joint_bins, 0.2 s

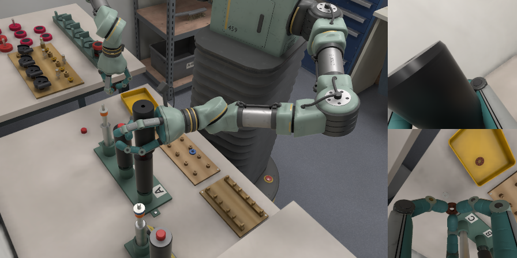R joints 95 57 -107 119 -127 98 125, 424 -305 143, 1 -8 -100, 5 100 -8, 17, tips 0 -17 133, 13 8 132, -15 9 133. L joints 85 32 -102 101 -14 -45 -146, 684 8 321, 83 -56 0, -56 -83 0, 28, tips 0 -14 123, 21 -18 149, -21 -10 147. Torso joints 326. Base. Camera 1047 434 871, -61 -39 -69, -59 81 7

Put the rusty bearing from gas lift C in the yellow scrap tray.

124 135 112 154 111 121 140 4 128 128 128 128 128 128 128 128 128 129 128 128 128 129 128 128 57 128 128 128 128 128 128 128 128 128 126 128 128 128
